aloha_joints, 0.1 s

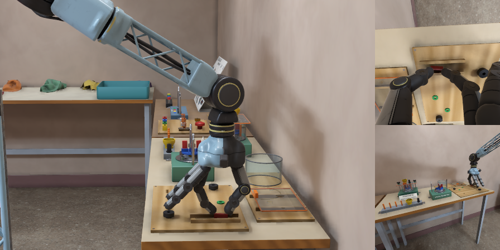R joints 93 109 60 82 72 -60 21, 464 -513 36, 0 0 -100, -93 37 0, 17, tips 0 -21 175, 30 123 159, 0 19 178, -30 124 158. Torso joints 908. Camera 5 -1648 484, 31 93 -20, 95 -31 0
[1.616, 1.898, 1.050, 1.436, 1.265, -1.039, 0.368, 0.11, 0.000, -0.021, 0.175, 0.030, 0.123, 0.159, 0.000, 0.019, 0.178, -0.030, 0.124, 0.158, 0.908]

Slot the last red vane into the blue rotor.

[1.616, 1.899, 1.049, 1.434, 1.265, -1.039, 0.366, 0.09, 0.000, -0.018, 0.176, 0.030, 0.125, 0.157, 0.000, 0.016, 0.178, -0.030, 0.125, 0.157, 0.908]
